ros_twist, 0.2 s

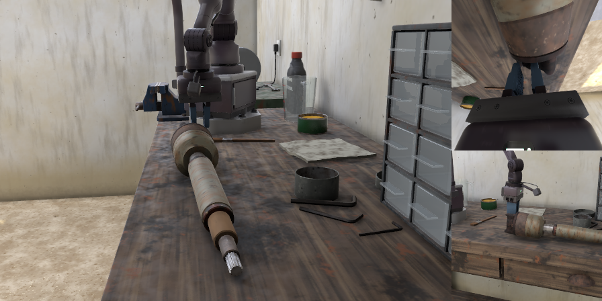R 134 -406 980, -5 7 -100, -83 -56 0, 17. Camera 626 -1290 1169, -42 87 -25, 90 43 -2

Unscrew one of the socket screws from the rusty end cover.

twist: {linear: {x: 0.006, y: 0.003, z: -0.004}, angular: {x: -0.22, y: 0.37, z: 0.04}}
gripper: {position: 0.000}
